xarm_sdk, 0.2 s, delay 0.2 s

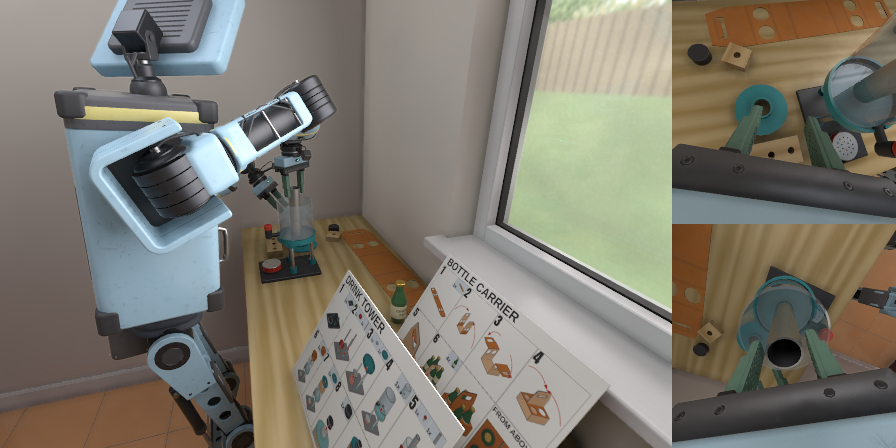R 378 134 292, 0 0 -100, -93 -36 0, 51. L 395 292 184, 49 -42 -77, -64 -77 1, 51. Base. Camera -50 -870 641, 46 79 -40, 86 -51 -1
right.set_servo_cartesian([378.4, 134.4, 292.1, -179.8, 0.0, -68.8])
right.set_gripper_position(392)
left.set_servo_cartesian([394.9, 292.3, 184.3, 179.3, -40.0, -39.5])
left.set_gripper_position(398)
base.move(0.0, 0.0, 0.0)

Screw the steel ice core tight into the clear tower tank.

right.set_servo_cartesian([378.0, 134.8, 291.1, -179.9, -0.5, -18.5])
left.set_servo_cartesian([395.0, 292.2, 184.5, 179.4, -40.0, -39.5])
